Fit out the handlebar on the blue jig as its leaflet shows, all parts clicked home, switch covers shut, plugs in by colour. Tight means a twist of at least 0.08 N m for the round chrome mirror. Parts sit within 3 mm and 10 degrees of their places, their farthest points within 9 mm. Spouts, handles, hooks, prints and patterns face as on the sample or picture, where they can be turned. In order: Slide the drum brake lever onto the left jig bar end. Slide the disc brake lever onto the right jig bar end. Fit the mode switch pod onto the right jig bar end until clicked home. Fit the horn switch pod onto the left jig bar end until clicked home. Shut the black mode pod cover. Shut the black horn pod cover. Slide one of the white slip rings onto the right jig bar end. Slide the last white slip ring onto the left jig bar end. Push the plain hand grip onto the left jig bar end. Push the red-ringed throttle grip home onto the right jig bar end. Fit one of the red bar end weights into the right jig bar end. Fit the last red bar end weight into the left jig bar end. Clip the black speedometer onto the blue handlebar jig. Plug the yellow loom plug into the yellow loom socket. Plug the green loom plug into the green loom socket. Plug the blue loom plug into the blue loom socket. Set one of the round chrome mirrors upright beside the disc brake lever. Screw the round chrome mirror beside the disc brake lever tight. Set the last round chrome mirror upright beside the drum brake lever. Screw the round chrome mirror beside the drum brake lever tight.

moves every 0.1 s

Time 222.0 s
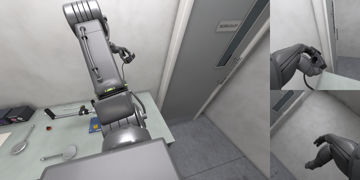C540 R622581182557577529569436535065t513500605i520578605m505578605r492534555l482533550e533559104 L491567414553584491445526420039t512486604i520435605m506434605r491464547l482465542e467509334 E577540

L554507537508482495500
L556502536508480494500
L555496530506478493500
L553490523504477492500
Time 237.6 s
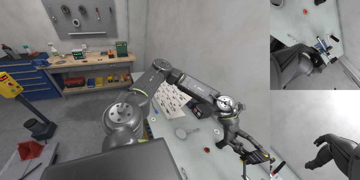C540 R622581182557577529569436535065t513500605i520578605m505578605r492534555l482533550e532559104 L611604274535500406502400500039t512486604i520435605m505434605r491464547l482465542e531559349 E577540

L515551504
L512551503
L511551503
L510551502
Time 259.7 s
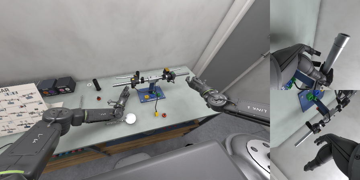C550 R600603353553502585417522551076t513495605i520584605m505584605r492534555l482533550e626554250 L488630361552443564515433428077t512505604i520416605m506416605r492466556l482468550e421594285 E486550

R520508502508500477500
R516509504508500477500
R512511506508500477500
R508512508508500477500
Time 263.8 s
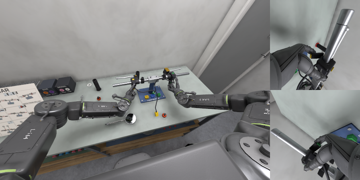C550 R575625375490459591492591540076t513495605i520584605m505584605r492533555l482533550e614570286 L498625359548469582509409460077t512505604i520416605m506416605r492466556l482468550e420586289 E486550

R499486498478500495500 L500487499478500495500
R499485499478500495500 L499486499478500495500
R499485501478499495500 L499487500478500495500
R498486501479499495500 L499487502478500495500
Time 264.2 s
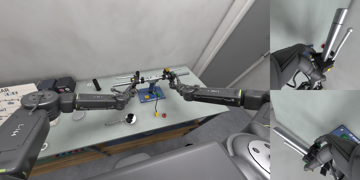C550 R575621375489484598497599515076t513495605i520584605m505584605r492534556l482533550e617564282 L498621359547488587504401484077t512505604i520416605m506416605r492466556l482468550e417576291 E486550

R497487502480499496500 L499488502480500495500
R497488502483500496500 L499488502482500496500
R497489501487500498500i500499501 L499489501487500497500
R498490499492500499500 L499490500
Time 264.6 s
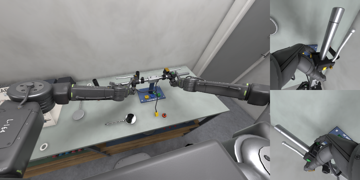C550 R575618376488503599501600497077t513495605i520586605m505584605r492534555l482533550e618560281 L498618360547503588500400503078t512505604i520415605m506415605r492466556l482468550e417565293 E486550

R498492498i499497501 L499493499497500499500i500501500
hold
Ri498494501m500497501 Li500503501
Ri498493501
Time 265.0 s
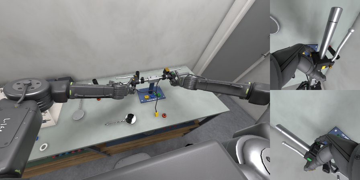C550 R575617376488505599501600495080t513495605i520587604m505587605r492534555l482533550e618559281 L498617360547504588500400505079t512505604i520414605m506414605r492466556l482468550e417563293 E486550

Ri498492502m500496501 Li499504501m499503500
R499497498i499492502m500495501 Li499505501m499504500
Ri499491502m500494500 Li499506501
Ri498490502 Lm500505501
R500497492i498490502m500493500 L498498492
R502498481i498489502 L497499481i500506502
R504498469i499489502m500493500 L495499468
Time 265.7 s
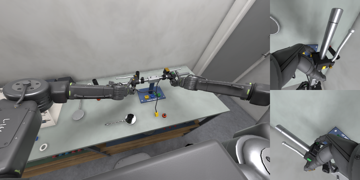C550 R575617374488505599501600495078t513495605i519586605m505586605r492534556l482533550e618559278 L498618358547504588500400505077t512505604i520415605m505415605r492466556l482468550e416563292 E486550

R506499457m500493500 L493500458m500505500
R506499455i500492501 L494500456m500502500
R506502463i500502500m500501500 L495502464i500499499m500498500
R504503477i501507499m500504500 L496503477i500497499m500497500
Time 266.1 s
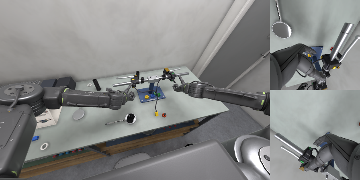C550 R577617363488505599501600495071t513495605i519576606m505579605r492534556l482533550e623559271 L496618346547504588499400505073t512505604i520420606m505419606r492466556l482468550e411566292 E486550

R502503489i501507499 Li500496499
hold
Rm500501500 L499499497
hold
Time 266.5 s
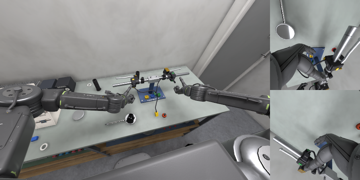C550 R578618359488505599501600495076t513495605i520583605m505583605r492534556l482533550e623559267 L495619343547504588499400505076t512505604i520417605m505417606r492466556l482468550e410566290 E486550

hold
hold
hold
Ri500501500
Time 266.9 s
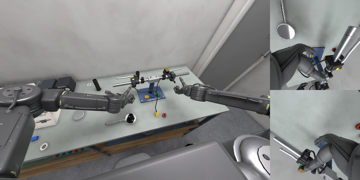C550 R578618359488505599501600495076t513495605i520583605m505583605r492534556l482533550e623559267 L495618343547504588499400505076t512505604i520416605m505417606r492466556l482468550e410566290 E486550

Rt500499500i498502500m499488499
Rt500497499i495504499m499465486
Rt500495499i494504499m500457467
Ri495503499m501469462
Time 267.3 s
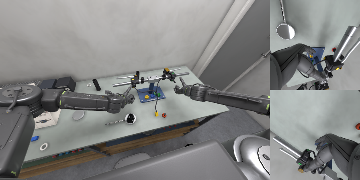C550 R578618359488505599501600495064t513492604i516587605m504549591r492534556l482533550e623559267 L495618343547504588499400505076t512505604i520416605m505417606r492466556l482468550e410566290 E486550

Rm501488473
hold
Rm500499496
hold
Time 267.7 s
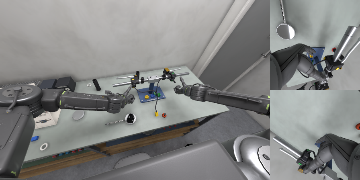C550 R578618359488505599501600495061t512490603i513589604m505537563r492534556l482533550e623559267 L495618343547504588499400505076t512505604i520416605m505417606r492466556l482468550e410566290 E486550

R496499496499502501500t500508500i500495501m500500499 L494499491
R489499492495506503500t500512497i499490498 L485498477500499499500
R481499489492510506500t500515491i500489495 L478495471499496495500
R474499486490513508500t500512487i500488488 L476489477498491490500
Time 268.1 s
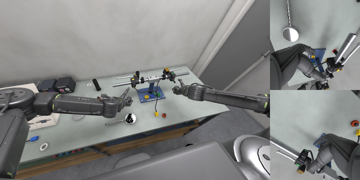C550 R574618357495511599496599489040t513505598i513576601m505537563r492534556l482533550e623559269 L490617337545504589497400506076t512505604i520416605m505417606r492466556l482468550e405567287 E486550

R472499485488516510500t500509495i500492497m500500499 L480484489498487485500
R471500484487517510500t500513499i501484496m500500498r500500498l500501499e490498528 L485481501498485483500
R471500484487517510500t500500498i500499496m500499500r500501500l500500501e488495531 L488480507498484482500
R471500484487517510500t500504499i501495498m500500499r500500499l501500500 L489480509498484482500
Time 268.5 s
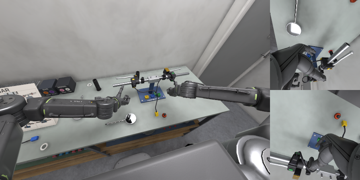C550 R565619352512525596481595477026t513513593i513565594m505536562r492534555l482533550e620559278 L485611337529499596476403507076t512505604i520416605m505417606r492466556l482468550e400570283 E486550

R471499484487516510500t501514496i502488496m500500498r500500498l500500498 L489480508498484482500
R471499483487517510500t500496498i500504497m500500501r500500501l501500500 L488480506498485482500
R471499483487517510500t500502497i500498495m500500501r499500500l500501500 L487480504498485481500
R471499484487517510500t500493499i499507499m500500502r500500502l500500502 L486481502498485481500
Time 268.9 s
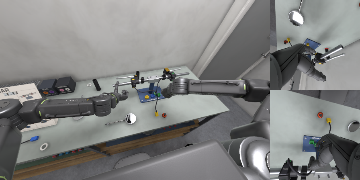C550 R556619347526541587464588469021t513516591i514563591m505536562r491534555l482533549e615557287 L481605340512498599456410504076t512505604i520416605m505417606r492466556l482468550e397572280 E486550

R472500485487517510500t500494499i499506500l500500501 L484481501498485481500
R472500485487516510500t499493500 L483482499498486480500
R472500485487516510500t499495500 L482482497498486480500
R472499485487516510500t500498500 L482482495498486480500
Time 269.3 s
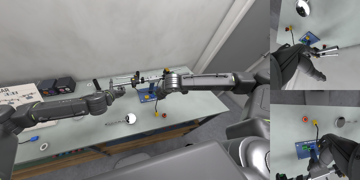C550 R547620342536557574448578465031t512509591i513569591m505537563r492534556l482533550e609556295 L475599340495501600436423498076t512505604i520416605m505417606r492466556l482468550e394574276 E486550

R472499485487517511500 L482482495498486480500
R472500485487517511500e482498519 L482483495499487480500
R472500485488517511500e484498517 L481484495499487480500
R473500486488517510500e484499515 L482485495499487480500
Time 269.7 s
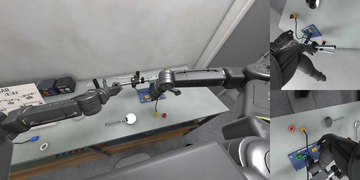C550 R538621337541571557432566467032t513509591i513569591m505537563r492534556l482533550e604556301 L468594339480507598421440488076t512505604i520416605m505417606r492466556l482468550e390577271 E486550

R476500487489515509500e487500513 L481485495498487479500
R480500489490512508500 L482486495498488479500
R486500492493509506500 L481486495498488479500
L481487494498488479500
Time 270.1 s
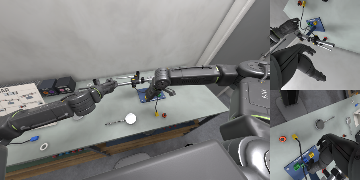C550 R532621334541580543423556471032t513509591i513569591m505537563r492534556l482533550e600556305 L462590338469516594411460478076t512505604i520416605m505417606r492466556l482468550e387578266 E486550

L481488494498488479500
L481489495498488479500
L481489495499489479500
L480490495499489479500e490499483
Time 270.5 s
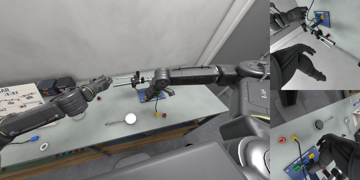C550 R531621333541581542422555471032t513509591i513569591m505537563r492534556l482533550e600556305 L455586336462527588408481466076t512505604i520416605m505417606r492466556l482468550e384579261 E486550

L479491495498489479500
L478492495498489479500
L478492495498489479500
L478493495498489479500
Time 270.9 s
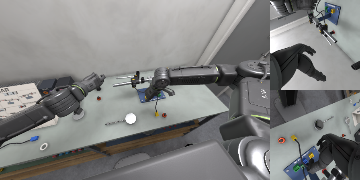C550 R532621333541581542422555471032t513509591i513569591m505537563r492534556l482533550e600556305 L448584335459540582411503455076t512505604i520416605m505417606r492466556l482468550e381578254 E486550

L478494494498489478500
L477495494498489478500
L476495494498490478500
L475496494498490479500
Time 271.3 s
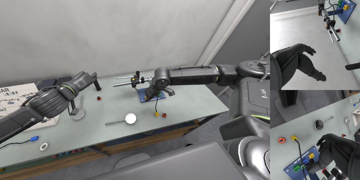C550 R532621333541581542422555471032t513509591i513569591m505537563r492534556l482533550e600556305 L440583333462552576420523444076t512505604i520416605m505417606r492466556l482468550e377578247 E486550

L474496494498490479500
L474497493498490478500
L473497493498490478500
L473497492498490478500
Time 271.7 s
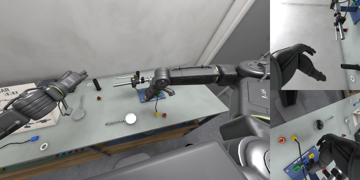C550 R532621333541581542422555471032t513509591i513569591m505537563r492534556l482533550e600556305 L431582331468564570436540435076t512505604i520416605m505417606r492466556l482468550e374575238 E486550

L472497492498490478500
L472497491499491478500
L472496491499491478500
L472496490499491478500
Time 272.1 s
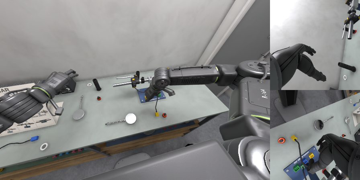C550 R532621334541581542422555471032t513509591i513569591m505537563r492534556l482533550e600556305 L422582329478572566455553428076t512505604i520416605m505417606r492466556l482468550e372570228 E486550

L471495489500491478500
L470494488500491478500
L470492487501491478500
L471491486501492478500
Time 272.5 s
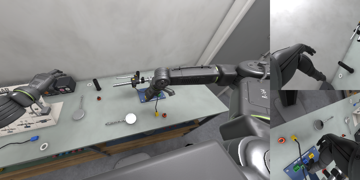C550 R532621334541581542422555471032t513509591i513569591m505537563r492534556l482533550e600556305 L412580325491576564478561424076t512505604i520416605m505417606r492466556l482468550e371560217 E486550

L474491487501493479500
L478493488500494482500
L485495491500495487500
L491497495
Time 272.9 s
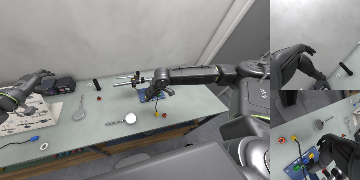C550 R532621334541581542422555471032t513509591i513569591m505537563r492534556l482533550e600556305 L405578322502577564495564423076t512505604i520416605m505417606r492466556l482468550e372549209 E486550

hold
hold
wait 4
R501500499 L502500498
R502500499
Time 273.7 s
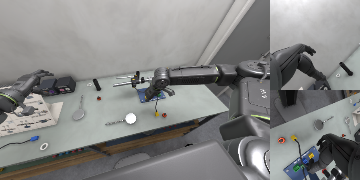C550 R532621334541581542422555471032t513509591i513569591m505537563r492534556l482533550e600556305 L405578322502577564496564423076t512505604i520416605m505417606r492466556l482468550e372548208 E486550

L502499499
L502499499
hold
hold
hold
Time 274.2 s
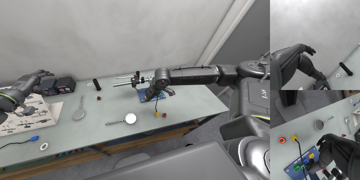C550 R532621334541581542422555471032t513509591i513569591m505537563r492534556l482533550e600556305 L405578322502577564496564423076t512505604i520416605m505417606r492466556l482468550e372548208 E486550

B499502504
B496507516
B491513534
B486519550
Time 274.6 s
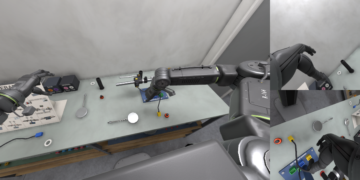C550 R531622333541581542422555471032t513509591i513569591m505537563r492534556l482533550e599556304 L405577322502577564496564423076t512505604i520416605m505417606r492466556l482468550e371548207 E486550

B483524561
L496500495 B482527566
B482526566
B483523560
